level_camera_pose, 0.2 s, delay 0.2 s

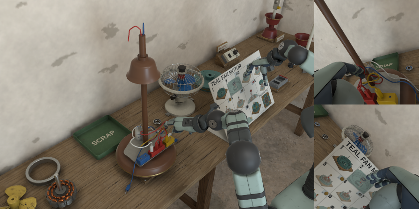R 413 747 1134, 0 100 0, -60 0 80, 81, tips 13 -10 103, 18 89 104, 3 90 105, -11 90 102. L 80 850 934, -18 89 42, 96 25 -11, 81, tips 13 10 103, 19 -94 102, 8 -87 105, -8 -34 56. Camera 1060, 0 61 79, 100 0 0
R603687533500600500440500580081t500500500i500500500m500500500r500500500 L520713483482589542596525489081t500500500i500500500m500500500r500500500

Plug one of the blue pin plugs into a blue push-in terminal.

L520713483482589542596524489081i502520506m491484496
